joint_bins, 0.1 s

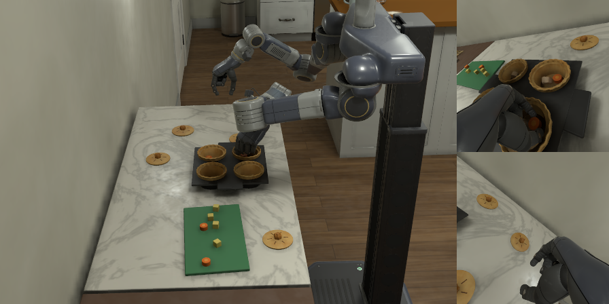R joints 72 58 -63 114 51 -90 21, 463 -315 152, 0 0 -100, 100 0 0, 21, tips 15 21 125, 16 72 125, 6 43 74, -10 40 66, -21 39 60. L joints -10 79 -104 93 51 -106 158, 398 -57 33, 17 -15 -97, -67 -74 0, 11, tips 15 -29 124, 15 -65 125, 6 -44 64, -10 -42 57, -22 -41 52. Torso joints 590. Base. Camera 408 1669 1021, 2 -87 -49, -100 -1 -3

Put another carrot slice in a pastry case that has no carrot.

128 128 128 128 128 128 128 56 128 128 128 128 128 128 128 128 128 128 128 128 128 128 128 129 130 131 132 130 124 127 34 128 128 128 128 128 128 128 128 128 128 128 128 128 128 128 128 128 128 128
